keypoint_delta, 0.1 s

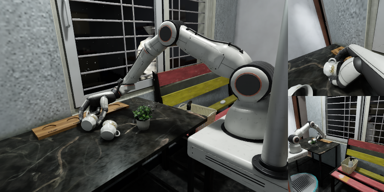R -294 373 836, -21 67 -72, -98 -17 13, 56, tips 21 26 176, 34 105 179, 9 101 178, -14 58 82, -31 59 74. Base. Camera 716, -2 29 96, 100 6 0

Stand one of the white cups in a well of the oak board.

R498476500486501506515505500t501516497i499491499m500494498r500501498l500501498 B500500500
